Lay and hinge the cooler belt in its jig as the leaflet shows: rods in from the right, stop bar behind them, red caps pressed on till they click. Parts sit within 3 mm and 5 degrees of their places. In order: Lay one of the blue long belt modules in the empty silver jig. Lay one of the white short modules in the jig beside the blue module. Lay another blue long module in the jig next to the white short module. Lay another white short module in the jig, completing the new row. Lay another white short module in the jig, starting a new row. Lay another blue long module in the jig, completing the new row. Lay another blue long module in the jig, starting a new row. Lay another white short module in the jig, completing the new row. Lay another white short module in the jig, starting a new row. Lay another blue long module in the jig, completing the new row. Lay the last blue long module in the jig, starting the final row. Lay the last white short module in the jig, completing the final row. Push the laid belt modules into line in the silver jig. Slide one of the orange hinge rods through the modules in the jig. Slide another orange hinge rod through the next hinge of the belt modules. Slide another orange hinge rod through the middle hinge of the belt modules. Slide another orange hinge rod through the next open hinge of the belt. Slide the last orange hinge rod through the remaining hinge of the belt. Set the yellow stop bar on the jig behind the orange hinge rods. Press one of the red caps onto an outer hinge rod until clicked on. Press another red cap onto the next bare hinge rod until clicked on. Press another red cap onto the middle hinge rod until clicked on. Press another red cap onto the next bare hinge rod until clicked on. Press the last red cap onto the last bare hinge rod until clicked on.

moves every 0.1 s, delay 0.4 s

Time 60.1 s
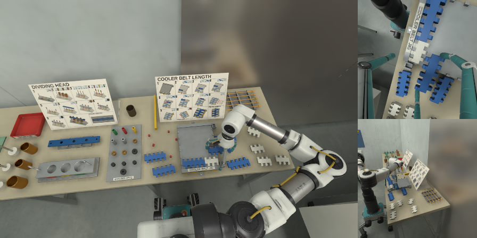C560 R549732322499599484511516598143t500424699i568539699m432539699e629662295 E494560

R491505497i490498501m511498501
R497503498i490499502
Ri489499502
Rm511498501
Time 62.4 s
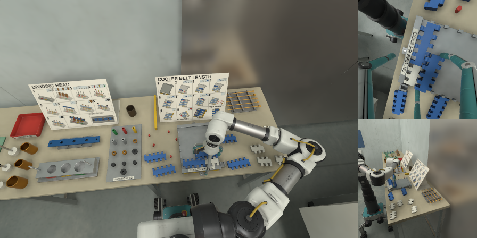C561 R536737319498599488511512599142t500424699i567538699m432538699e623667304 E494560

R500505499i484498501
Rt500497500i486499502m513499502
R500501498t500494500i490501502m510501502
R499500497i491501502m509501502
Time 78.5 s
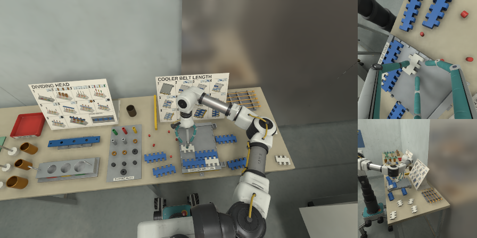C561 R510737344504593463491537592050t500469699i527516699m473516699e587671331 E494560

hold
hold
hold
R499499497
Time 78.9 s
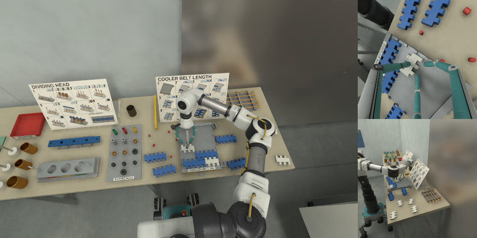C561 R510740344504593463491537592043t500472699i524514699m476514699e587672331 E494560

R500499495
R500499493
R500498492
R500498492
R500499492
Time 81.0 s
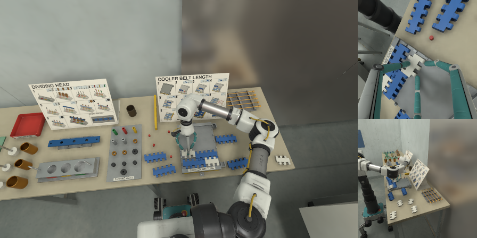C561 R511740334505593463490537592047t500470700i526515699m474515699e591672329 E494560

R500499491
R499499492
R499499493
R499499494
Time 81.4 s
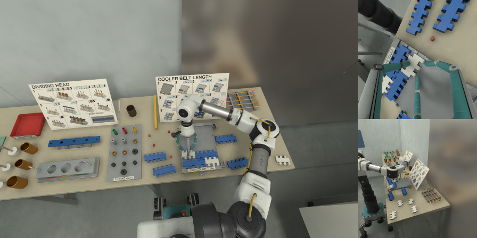C561 R511740333504593463491537592047t500470700i526515699m474515699e591672329 E494560

hold
hold
hold
hold
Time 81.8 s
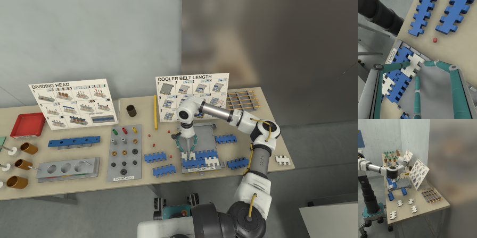C561 R511740331504593463491537592047t500470700i526515699m474515699e592673329 E494560

R499499500i501500501
R499498501
R499495501
R500492501
R504487501
R511484501500501500500t500497500i502502499m498501500
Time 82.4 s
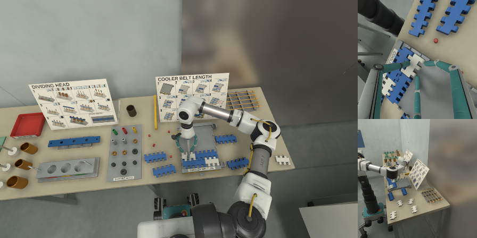C561 R511740331504593463491537592046t500470700i526514700m474515699e592673329 E494560

R525485500501502500500t500492500i507504499m493504500
R539488500502503500500t500487500i511507499m488507500
R552492499503503500500t500484500i514508500m485509500
R560495498503503500500t500483500i515509500m485509500
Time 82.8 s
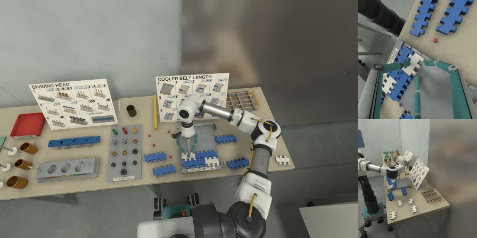C561 R513736331504593463491537592048t500470700i527515700m474515699e593671328 E494560

R564497498503504499500t500488500m489506500
R565497498502504499500
R565497498502504499500
R565498498503504499500e543487452
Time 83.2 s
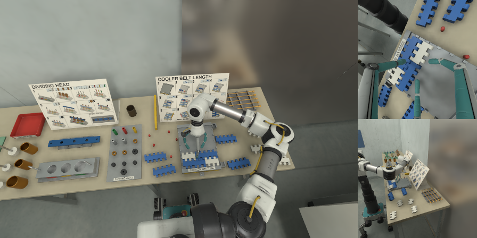C561 R528733332502594465494535594084t500451700i542524699m458524699e607669320 E494560

R565498498503504499500
R565498498503504500500
R565498498503503500500
R565498498503503500500
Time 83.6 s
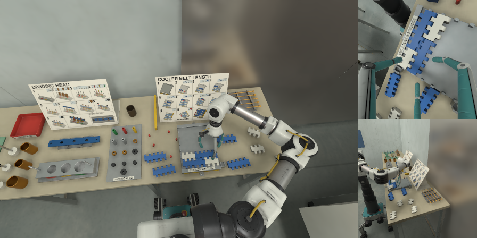C561 R549733332501595468499532595097t500445700i547527699m452527699e622666305 E494560

R565497498503504499500
R565497498502504499500
R565497498502504499500
R565498497503504499500
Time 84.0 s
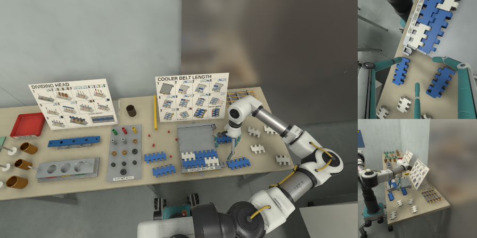C561 R571733332499596471502529596097t500445700i547527699m452527699e633662288 E494560

R564499498503504500500
R561500498503504500500
R552503498
R540506499502502499500
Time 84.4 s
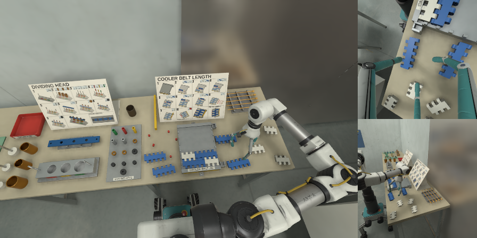C560 R593732332498597474507526596097t500445700i547527699m452527699e638659274 E494560

R524508498
R512507499501501499500
R504504499
hold
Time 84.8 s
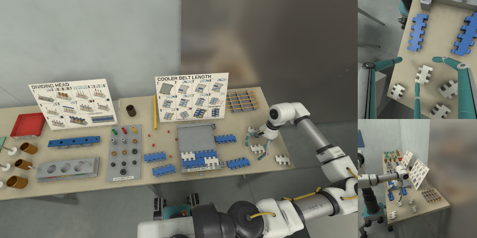C560 R611733332497597477511524597097t500445700i547527699m452527699e641657264 E494560

hold
hold
R499504499
R499510499
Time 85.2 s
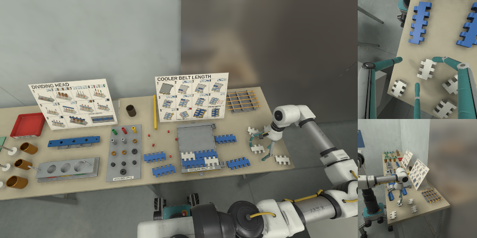C560 R614736332497597477512523597097t500445700i547527699m452527699e641657263 E494560

R499517498
R499520498
R499518499
R499514499
R499508499
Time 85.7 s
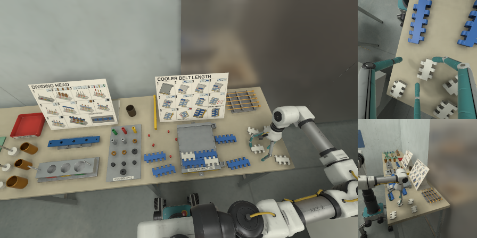C560 R614739332497597477512523597097t500445700i547527699m452527699e641657263 E494560

hold
hold
Rt500503500i497498500m503499500
Rt500505500i495497500m505498500
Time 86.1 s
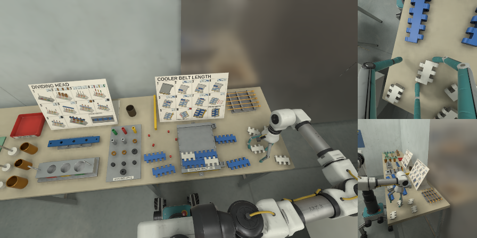C560 R614744332497597477512523597097t500445700i547527699m452527699e641658264 E494560

Rt500505500
Rt500501500i499500500m501499500
Rt500503500i494497500m506496500
Rt500506499i491495499m509495499
Rm509495499
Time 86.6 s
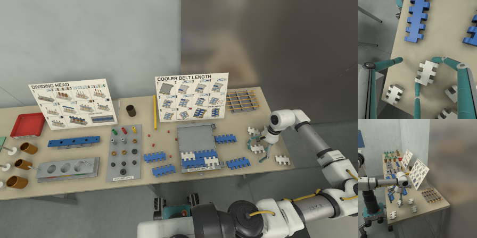C560 R614745332497597477512523597090t500449700i544525699m455526699e641658264 E494560

Rt500506499i489495499m510496499
Rt500497501i498502501m502502501
hold
Rm503503501
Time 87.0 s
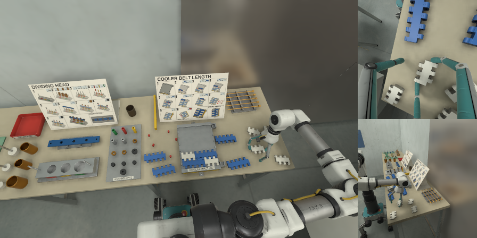C560 R614745332497597477512523597083t500454699i543523699m457523699e641658264 E494560

Ri497501500m504501500
Ri496500500
Rm505500500
Ri495500499m505499499
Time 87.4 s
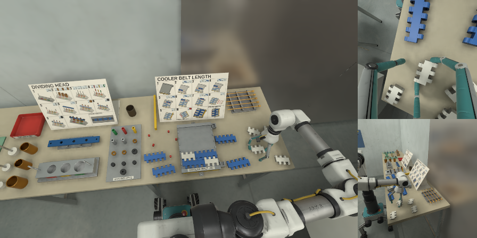C560 R614745332497597477512523597086t500452700i544524700m456525700e641658264 E494560

R499497499
R499494499m506499499
R495489499i494499500
R489484499
R477482499i493498500m506498500
R462483499500501500500
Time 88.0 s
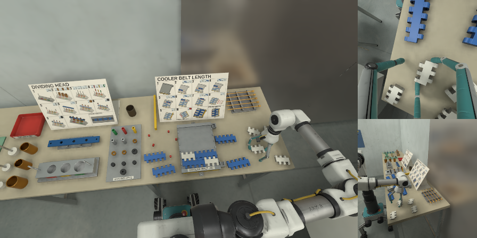C560 R614744332497597477512523597086t500452700i543525699m457525700e641658263 E494560

R449486499m507498499
R440489499500501500500i493498499
R435491499i492497499m508498499e493504528
R432491500500501500500e490505533
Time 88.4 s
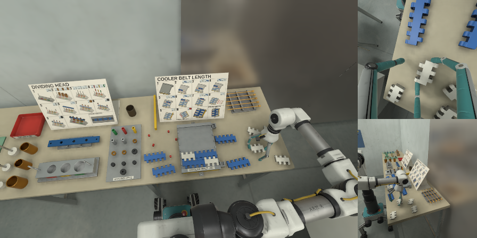C560 R610740332497597478512523597085t500452700i543525700m457525700e640658265 E494560

R432491500e488504536
R432491499m509499500
R432492499500501501500i491498500
R432492499
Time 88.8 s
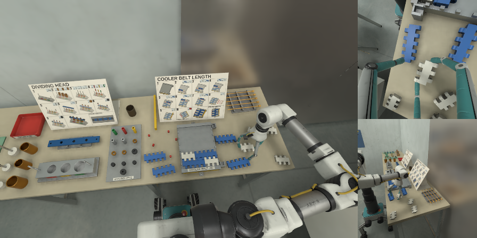C560 R591737332498597478513522597085t500452700i543524699m457524699e638659274 E494560

R433492499500501501500
R434492499500501500500i490498499m510499499
R441495499500501500500e476505538
R452499498
